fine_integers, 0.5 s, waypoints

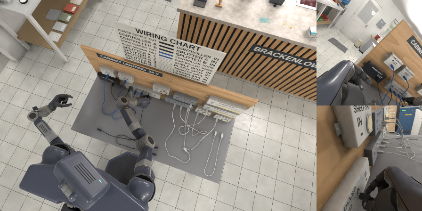R 631 -15 85, 65 -1 -76, -1 -100 1, 3, tips 14 34 124, 16 60 125, 7 45 62, -10 43 55, -22 42 50. L 401 447 180, 34 -93 -14, -94 -34 0, 19, tips 15 -23 124, 15 -71 125, 7 -43 74, -10 -40 66, -22 -39 59. Base. Camera 184 -249 1402, 30 10 -95, 33 -94 0
63131,-1530,8494,29373,-93,10824,318,1420,3416,12374,1577,5975,12523,650,4493,6219,-996,4324,5541,-2198,4195,5045,40147,44679,17961,15818,-11055,13784,1920,1459,-2296,12398,1523,-7092,12541,666,-4338,7383,-992,-4037,6585,-2161,-3949,5898,0,0,0

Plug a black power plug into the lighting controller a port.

57811,-1210,10679,29651,1303,10912,1812,1473,2294,12354,1488,6968,12517,650,4195,6832,-994,4005,6056,-2104,3895,5455,40091,44631,17998,15814,-11057,13791,1938,1473,-2299,12400,1514,-7067,12540,663,-4346,7401,-992,-4036,6592,-2175,-3934,5845,-5,-21,-11
